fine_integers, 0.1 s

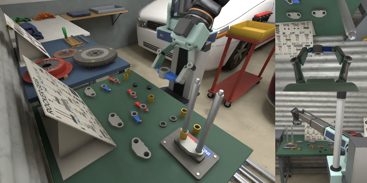R 752 527 1057, 60 -3 -80, 4 100 -1, 78. Camera 1031 759 1264, -49 -63 -60, -78 62 -2
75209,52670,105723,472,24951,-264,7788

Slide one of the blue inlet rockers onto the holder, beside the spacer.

73370,58826,108066,456,24940,-229,6804
